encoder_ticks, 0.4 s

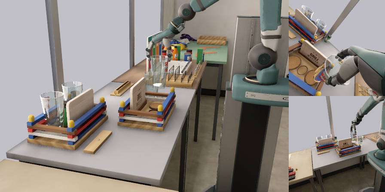R joints 90 -4 128 20 0, 76 -443 1059, 0 0 -100, 0 -100 0, 74, tips 14 3 125, 24 91 126, 7 92 125. Torso joints 608. Base. Camera 1338 -152 1312, -91 -26 -32, -28 96 1
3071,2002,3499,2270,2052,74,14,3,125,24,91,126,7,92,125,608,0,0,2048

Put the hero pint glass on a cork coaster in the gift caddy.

3060,2032,3531,2203,2050,59,16,34,123,23,75,126,6,75,123,608,0,0,2048
